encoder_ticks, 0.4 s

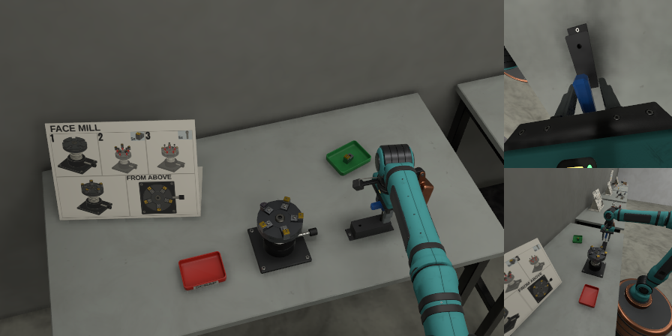R joints -9 -13 113 -1 82 78, 510 64 960, -1 -2 -100, 93 36 -2, 40. Camera -487 310 2374, 62 8 -78, 10 -99 -2
1950,1897,3329,2037,2976,2932,40

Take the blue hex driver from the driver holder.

1951,1898,3328,2037,2977,2931,0
